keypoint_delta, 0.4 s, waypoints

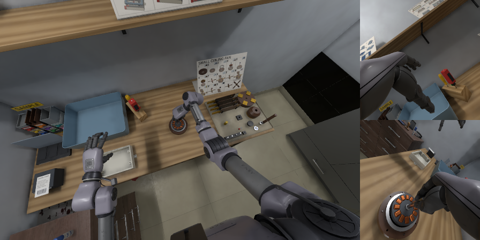R -12 787 349, -10 99 2, -90 -8 -43, 0, tips 15 38 124, 21 53 125, 5 54 125, -12 43 56, -28 40 51. L -355 587 128, -10 71 70, 10 71 -70, 96, tips 15 12 123, 26 -105 124, 5 -106 125, -16 -106 122, -40 -102 103. Base. Head -18 66. Camera 915, 0 91 41, 100 0 0

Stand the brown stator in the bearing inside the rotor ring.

R500505502496499497504500501t504527488i499484493m500485490r500500500l500500500 L500500501t500500500i500500500m500500500 B500500500 E501500
